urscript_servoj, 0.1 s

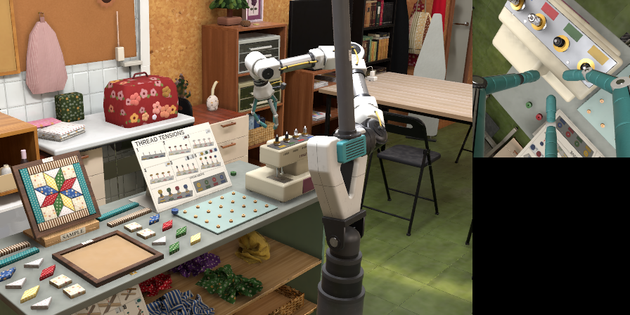R joints 146 37 -116 114 113 -102 -35, 544 -245 1067, 5 -40 -92, -16 90 -40, 37, tips 0 -25 199, 21 13 200, -22 12 200. Torso joints 239. Base. Camera -963 1561 1717, 65 -69 -32, -72 -69 1
servoj([2.5415, 0.6467, -2.0279, 1.9817, 1.9717, -1.7771, -0.6158])
rq_move(201)
set_thumb([0.000, -0.025, 0.199])
set_index([0.021, 0.013, 0.200])
set_middle([-0.022, 0.012, 0.200])
set_torso([0.239])
set_base([0.000, 0.000, 0.0000])

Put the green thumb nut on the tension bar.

servoj([2.4625, 0.6622, -2.0187, 1.7495, 1.9586, -1.7261, -0.8127])
set_thumb([0.000, -0.025, 0.200])
set_index([0.022, 0.013, 0.200])
set_base([0.000, 0.000, -0.0001])
